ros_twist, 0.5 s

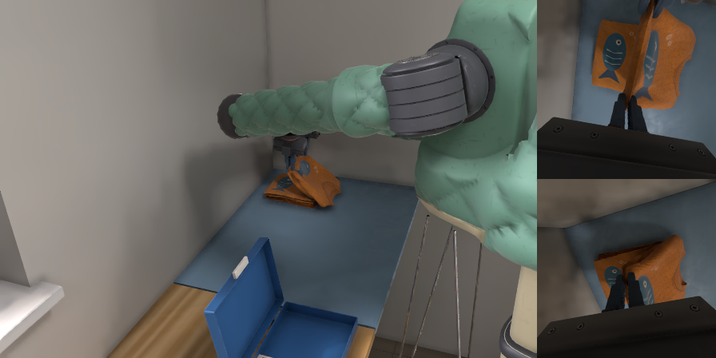R 944 -301 154, 9 2 -100, -90 -43 -9, 8. L 885 -177 155, 16 -12 -98, -90 -43 -9, 6. Base. Camera -431 1033 1008, 68 -57 -45, -66 -75 -5

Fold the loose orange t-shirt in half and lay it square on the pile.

right_twist: {linear: {x: 0.001, y: -0.002, z: -0.002}, angular: {x: 0.00, y: 0.00, z: 0.00}}
right_gripper: {position: 0.008}
left_twist: {linear: {x: 0.001, y: -0.001, z: -0.002}, angular: {x: 0.00, y: 0.00, z: 0.00}}
left_gripper: {position: 0.007}
cmd_vel: {linear: {x: 0.000, y: 0.000}, angular: {z: 0.000}}
